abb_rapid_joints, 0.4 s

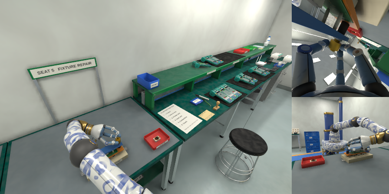R joints -22 75 -31 47 -23 114 38, 526 -74 116, -63 -73 -28, 76 -65 1, 20, tips 0 -39 147, 7 3 148, -6 3 148. Torso joints 432. Base. Camera 13 99 723, 68 -49 -54, -58 -81 0
MoveAbsJ [-21.7,74.9,-31.3,46.9,-23.1,114.4,38.4], vmax, fine, tool0;
g_MoveTo 19.8;
Set_thumb [0.0,-39.5,146.7];
Set_index [6.7,2.8,148.0];
Set_middle [-6.5,2.6,148.2];
Set_torso [431.5];
Set_base [0.0,0.0,0.0];

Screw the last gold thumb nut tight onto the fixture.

MoveAbsJ [-21.7,75.0,-31.3,46.8,-23.1,114.4,38.4], vmax, fine, tool0;
g_MoveTo 15.8;
Set_thumb [0.0,-30.7,144.3];
Set_index [-6.4,-4.2,140.0];
Set_middle [7.6,-4.3,140.1];
Set_base [-0.1,0.0,0.0];
